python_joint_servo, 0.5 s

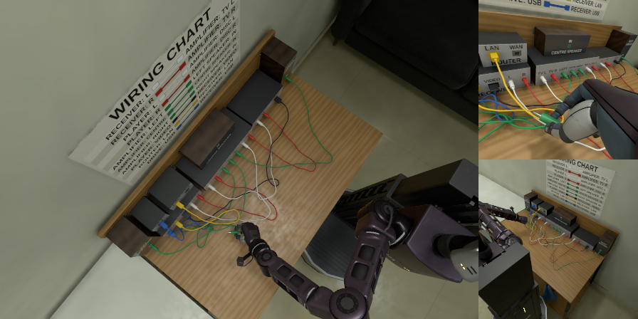R joints 118 -8 129 113 3 14 -54, 372 -481 127, 32 -38 -87, -77 -64 0, 1, tips 14 30 105, 14 49 106, 6 37 54, -8 35 48, -18 34 44. Torso joints 560. Base. Camera 368 -467 1240, -19 -15 -97, -61 79 0
arm.servo_j([2.059, -0.145, 2.258, 1.980, 0.045, 0.240, -0.942])
arm.gripper.move(0.001)
arm.move_thumb(0.014, 0.030, 0.105)
arm.move_index(0.014, 0.049, 0.106)
arm.move_middle(0.006, 0.037, 0.054)
arm.move_ring(-0.008, 0.035, 0.048)
arm.move_little(-0.018, 0.034, 0.044)
torso.move(0.560)
base.move(0.000, 0.000, 0.000)

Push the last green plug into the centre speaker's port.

arm.servo_j([2.083, -0.040, 2.284, 1.823, -0.107, 0.608, -0.587])
arm.gripper.move(0.000)
arm.move_thumb(0.016, 0.039, 0.102)
arm.move_index(0.015, 0.039, 0.103)
arm.move_middle(0.006, 0.037, 0.055)
torso.move(0.559)
